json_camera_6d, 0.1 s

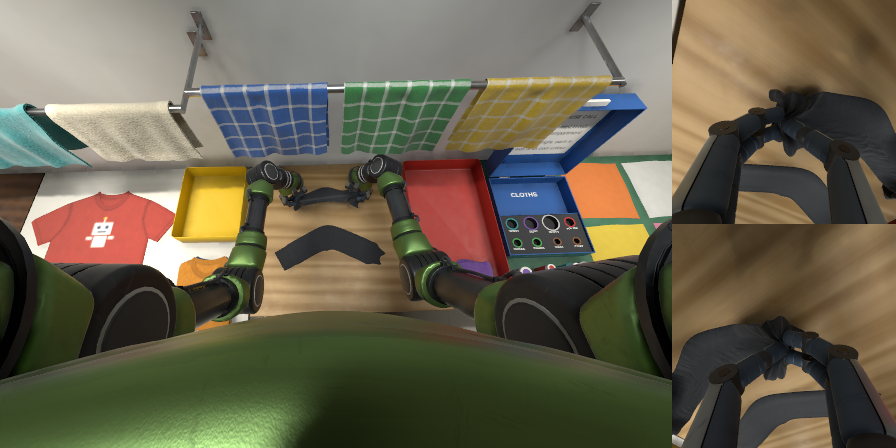R 83 -111 1007, 0 36 93, 91 39 -15, 0, tips 0 -6 142, 12 8 144, -12 7 145. L -154 -92 1001, 0 36 93, 87 -46 18, 0, tips 0 6 142, 12 -8 144, -12 -10 145. Base. Head 0 69. Camera 956, 0 -36 -93
{"right": {"position": [0.083, -0.111, 1.007], "rotation": [0.422, -0.846, 0.327, 0.907, 0.393, -0.153], "gripper": 0.000, "thumb": [0.000, -0.006, 0.142], "index": [0.012, 0.008, 0.144], "middle": [-0.012, 0.007, 0.145]}, "left": {"position": [-0.154, -0.092, 1.001], "rotation": [-0.497, -0.809, 0.314, 0.868, -0.461, 0.185], "gripper": 0.000, "thumb": [0.000, 0.006, 0.142], "index": [0.012, -0.008, 0.144], "middle": [-0.012, -0.010, 0.145]}, "base": [0.000, 0.000, 0.000], "head": [0.001, 1.199]}

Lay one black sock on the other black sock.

{"right": {"position": [0.084, -0.094, 0.988], "rotation": [0.422, -0.845, 0.329, 0.907, 0.393, -0.154], "gripper": 0.000, "thumb": [0.000, 0.005, 0.137], "index": [0.012, -0.002, 0.140], "middle": [-0.012, -0.002, 0.140]}, "left": {"position": [-0.152, -0.076, 0.982], "rotation": [-0.497, -0.808, 0.316, 0.868, -0.461, 0.186], "gripper": 0.000, "thumb": [0.000, -0.005, 0.137], "index": [0.012, 0.001, 0.140], "middle": [-0.012, 0.001, 0.141]}, "base": [0.000, 0.000, 0.000], "head": [0.002, 1.197]}
